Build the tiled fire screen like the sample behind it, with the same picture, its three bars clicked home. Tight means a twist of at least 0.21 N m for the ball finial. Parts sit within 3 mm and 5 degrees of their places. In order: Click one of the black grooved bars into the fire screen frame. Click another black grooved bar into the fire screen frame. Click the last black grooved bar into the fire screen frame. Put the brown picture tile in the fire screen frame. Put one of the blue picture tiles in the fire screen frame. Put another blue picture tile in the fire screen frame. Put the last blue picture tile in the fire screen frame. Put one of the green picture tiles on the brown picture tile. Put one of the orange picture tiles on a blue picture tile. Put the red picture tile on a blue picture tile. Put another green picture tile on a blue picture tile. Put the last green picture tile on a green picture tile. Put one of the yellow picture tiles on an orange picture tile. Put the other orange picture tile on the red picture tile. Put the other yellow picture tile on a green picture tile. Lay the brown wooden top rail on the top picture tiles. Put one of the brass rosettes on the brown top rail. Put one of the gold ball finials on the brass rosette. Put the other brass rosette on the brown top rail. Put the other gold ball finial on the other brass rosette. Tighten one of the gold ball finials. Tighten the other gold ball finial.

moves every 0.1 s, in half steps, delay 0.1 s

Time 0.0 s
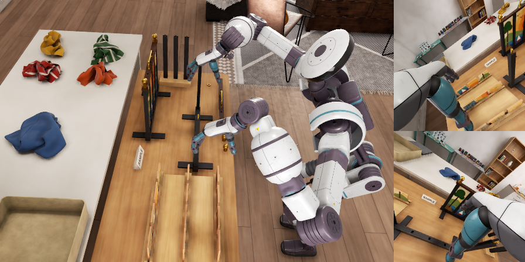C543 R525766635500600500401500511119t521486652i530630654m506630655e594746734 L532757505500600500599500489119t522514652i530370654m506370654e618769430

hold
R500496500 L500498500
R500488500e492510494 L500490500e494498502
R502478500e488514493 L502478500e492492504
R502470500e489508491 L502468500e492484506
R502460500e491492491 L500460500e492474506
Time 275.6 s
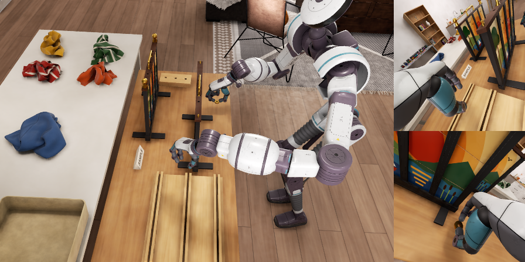C543 R548838686499600501400499510010t524536634i527575636m509556579e647827762 L505801528494600505576507435040t521472653i530412655m506411655e634744477

R503466482498460500500
R504464478498458500500
R503458468498458500500
R500446453498462500500
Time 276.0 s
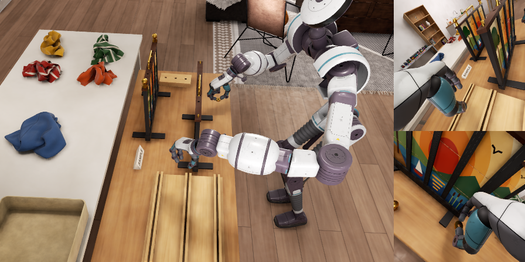C543 R549832682499600501402499481010t524536634i527575636m509556579e642820770 L505801528494600505576507435040t521472653i530412655m506411655e634744477

R495434434498468500500
R491426419498476500500
R489426409498484498500
R490426405500488498500
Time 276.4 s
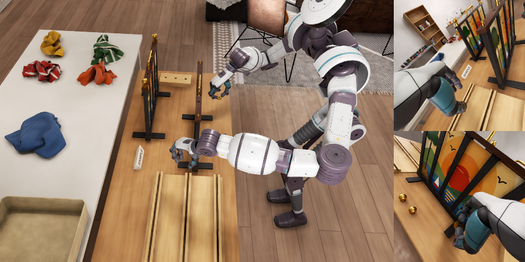C543 R548820670499600500408499460010t524536634i527575636m509556579e627819767 L505801528494600505576507435040t521472653i530412655m506411655e634744477

R490426405500488500500
R491426407500486500500
R493426408498484500500
R494426406498480500500e388466420
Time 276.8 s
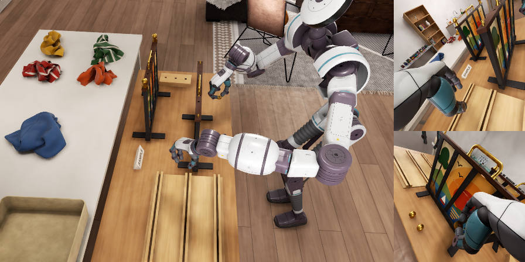C543 R546805652499600500412500452010t524536634i527575636m509556579e604820748 L505801528494600505576507435040t521472653i530412655m506411655e634744477

R496426406500476500500e378428453
R493428408500472500500e372396478
R493428408498472500500e386398469
R488434405498472498500e400410455
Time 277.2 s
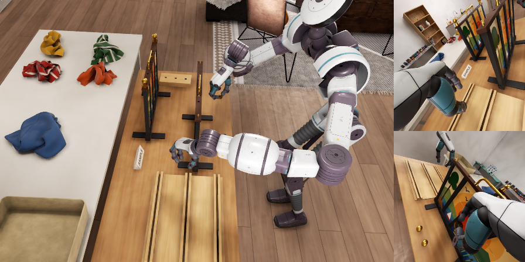C543 R545790633499600501421500439010t524536634i527575636m509556579e579808736 L504801528494600505576507435040t521472653i530412655m506411655e634744477

R480436401498474498500e415418441
R468440401498478500500e431432429
R462446402496480499500e445452416
R456452401496482499500e456462409
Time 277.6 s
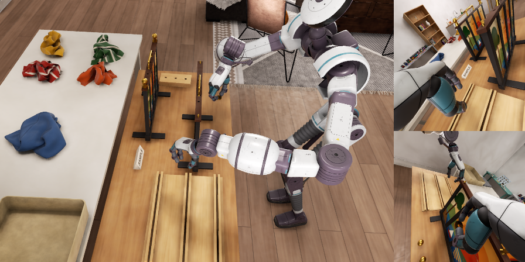C543 R541778614499600502433501426010t524536634i527575636m509556579e561791725 L505801528494600505576507435040t521472653i530412655m506411655e634744477

R450456402498484500500e462460410
R444458401498488500500e466456413
R441464403498490502500e463440431
R439470405498490502500e456410458
